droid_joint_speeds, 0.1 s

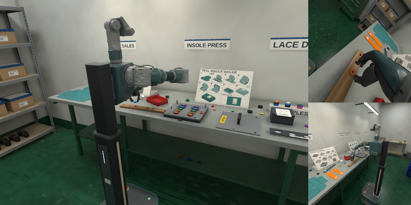R joints 80 21 -96 104 92 -47 -22, 400 145 69, 0 0 -100, -19 98 0, 33, tips 14 23 124, 23 71 126, 7 71 125, -10 41 66, -21 39 60. Torso joints 717. Base. Camera -795 -733 603, 81 47 -35, 49 -87 -4

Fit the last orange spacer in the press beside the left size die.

[-0.13, -0.01, -0.05, -0.07, -0.09, 0.07, -0.07, 0.65, 0.000, 0.000, 0.000, 0.000, 0.000, 0.000, 0.000, 0.000, 0.000, 0.000, 0.000, 0.000, 0.000, 0.000, 0.000, 0.000, 0.000, 0.000, 0.00]
